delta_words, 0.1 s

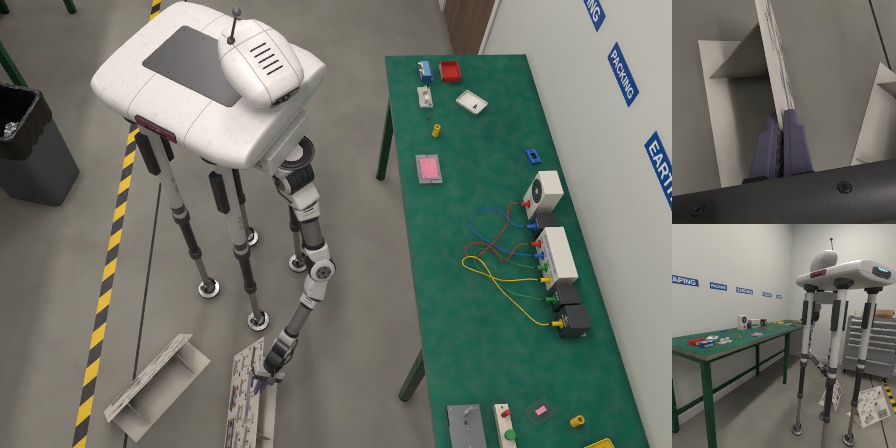R -225 2122 531, -43 75 -51, -87 -49 1, 3. Base. Camera 2375, 3 86 51, 100 -3 0

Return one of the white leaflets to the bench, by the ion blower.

R right 1 near 1 tipaway 0 close 3 B500500500
